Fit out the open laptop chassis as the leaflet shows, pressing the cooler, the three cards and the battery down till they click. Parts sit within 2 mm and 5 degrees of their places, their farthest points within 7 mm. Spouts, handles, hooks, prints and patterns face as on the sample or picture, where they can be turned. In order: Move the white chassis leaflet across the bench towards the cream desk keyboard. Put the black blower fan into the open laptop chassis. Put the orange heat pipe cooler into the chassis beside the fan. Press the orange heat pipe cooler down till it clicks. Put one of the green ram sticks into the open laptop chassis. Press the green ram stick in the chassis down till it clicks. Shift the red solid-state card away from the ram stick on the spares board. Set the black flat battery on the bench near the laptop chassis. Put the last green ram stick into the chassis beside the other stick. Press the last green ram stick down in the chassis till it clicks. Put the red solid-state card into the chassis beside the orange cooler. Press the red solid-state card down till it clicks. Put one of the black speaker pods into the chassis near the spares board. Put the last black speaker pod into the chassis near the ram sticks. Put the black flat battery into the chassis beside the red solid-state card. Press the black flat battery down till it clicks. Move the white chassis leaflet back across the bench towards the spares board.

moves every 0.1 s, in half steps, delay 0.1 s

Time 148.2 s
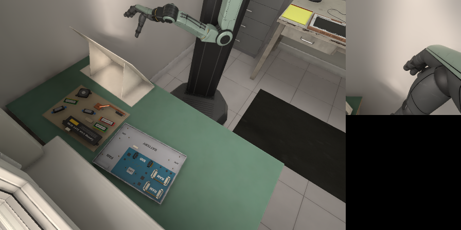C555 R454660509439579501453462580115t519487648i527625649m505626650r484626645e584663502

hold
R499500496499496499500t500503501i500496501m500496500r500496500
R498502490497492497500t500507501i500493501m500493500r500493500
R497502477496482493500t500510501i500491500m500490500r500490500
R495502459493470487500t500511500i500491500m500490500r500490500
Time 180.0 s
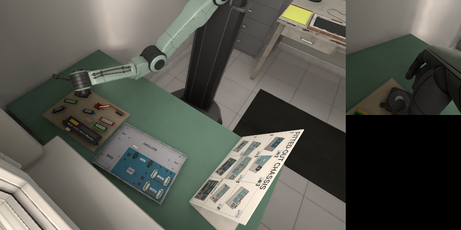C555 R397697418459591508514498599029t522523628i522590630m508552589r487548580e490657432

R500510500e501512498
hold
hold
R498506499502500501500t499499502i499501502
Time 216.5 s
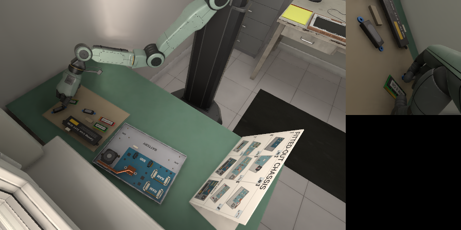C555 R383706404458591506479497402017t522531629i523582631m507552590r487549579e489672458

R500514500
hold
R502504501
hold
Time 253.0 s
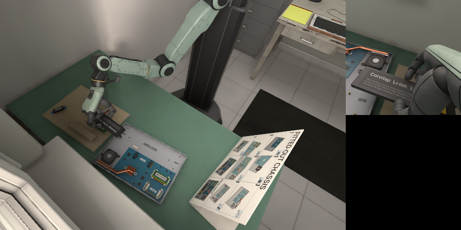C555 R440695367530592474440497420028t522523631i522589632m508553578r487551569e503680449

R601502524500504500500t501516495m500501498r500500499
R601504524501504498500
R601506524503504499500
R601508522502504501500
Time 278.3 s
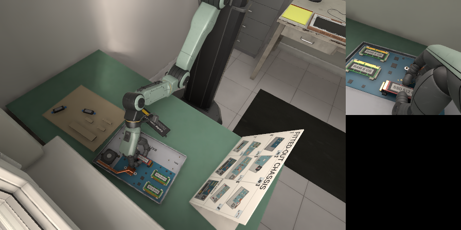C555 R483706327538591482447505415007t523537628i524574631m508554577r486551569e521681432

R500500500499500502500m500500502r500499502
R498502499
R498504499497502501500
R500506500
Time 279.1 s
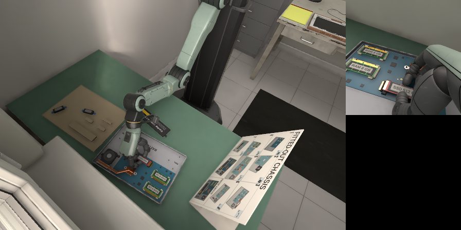C555 R483707326537591480447504416007t523537629i524574631m508553580r487550571e522682433

R499502502
hold
R500500500
hold
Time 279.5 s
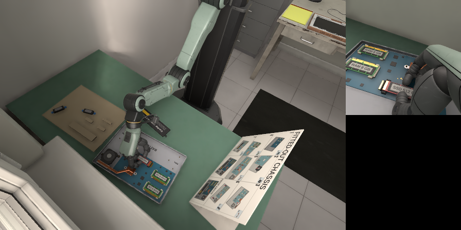C555 R483708327537591480447504416007t523537629i524574631m508553580r487550571e522682433

Rt500503499i500498499m500500501
Rt500501500i500499500
Rt500499500i500501500m500500499
Rm500500499
Rt500498500i500502500
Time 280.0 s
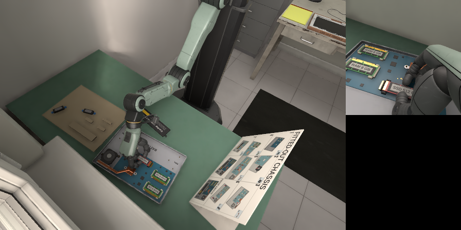C555 R483708327537591480447504416008t523536629i524574631m508553580r487550571e522682433

Rt500499500i500503500m500499504r500499503
Rm500499506r500499506
R500494500t500501500m500500507r500499506
R500488500i500500499m500500505r500499505
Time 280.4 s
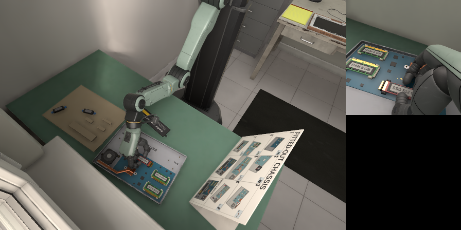C555 R483707327537591480447504416010t523536629i524577631m508552585r487549577e522682433

R497486496493504505500m500500504
R495490491486508511500
R494496486483508512500
R491500482484508510500
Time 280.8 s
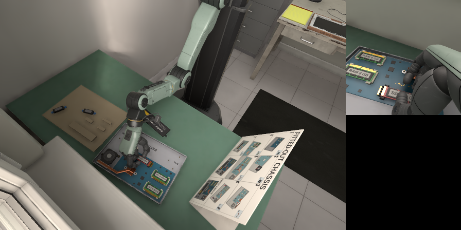C555 R482705325532591473443495418009t523536629i524577630m508552589r487548579e523684434

R493508488490506506500
R497514492
R501526494498500499500
R504536495
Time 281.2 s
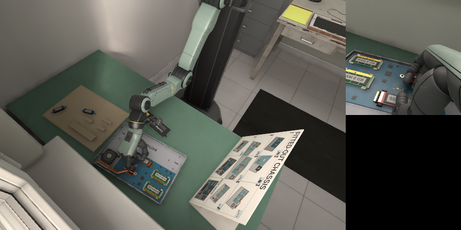C555 R480707322527590466441488420009t523537627i524577630m508552589r487548579e525685436

R504544495t499499501
R506550492t498499503
Rt497498505
Rt496497506
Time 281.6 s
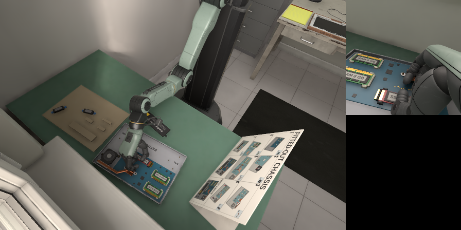C555 R481708322528590465441487420006t525539623i524577630m508552589r487548579e526685436

R503530495t495496508
R502516496t495495508
R498504499t494494508
R497494505
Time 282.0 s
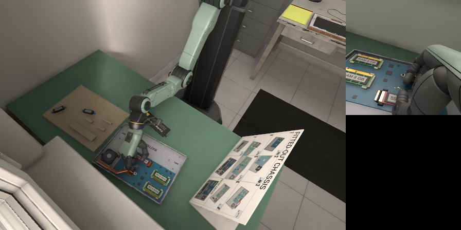C555 R480707322528590466441488420007t523538628i524577630m508552589r487548579e525685436

R499484524t495494505
R501478545t496495503
R500478542t501499499
R499488530t503503496
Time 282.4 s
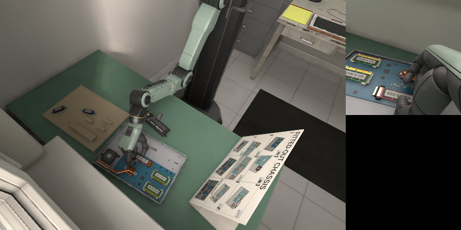C555 R480703328528590466441488420013t518533633i524577630m508552589r487548579e526687439

R499496515
R500500504t502502498
hold
hold
R496492503
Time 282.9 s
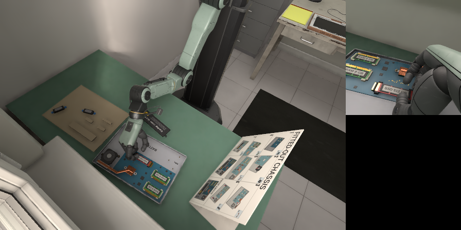C555 R480702331528590466441488420010t522536629i524577630m508552589r487548579e527688441

R493486505500498500500
R479478516503496499500
R464474529503494499500
R448478544503492499500
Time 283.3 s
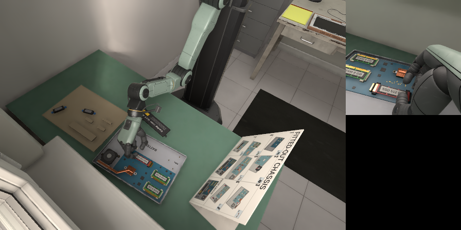C555 R477698334529590467443489419009t522536629i524577630m508552589r487548579e523687441

R434484555503490499500
R423488563504490497500
R420492566504490497500
R419494567504490497500
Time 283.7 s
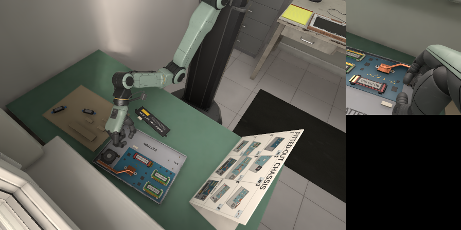C555 R462695347532590471449491415009t522536629i524577630m508552589r487548579e512683443

R419496567504490497500
R419498567503488499500
R419500567503488499500
R419500567504490500500
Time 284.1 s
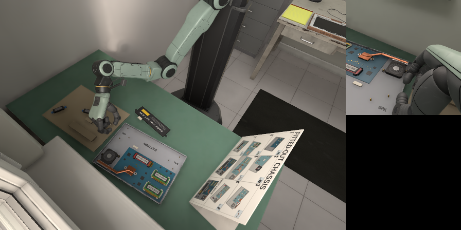C555 R444694362535590476456493410009t522536629i524577630m508552589r487548579e499677447

R419502567504490500500
R419504567503490499500
R420506566503490499500
R425510564504492500500
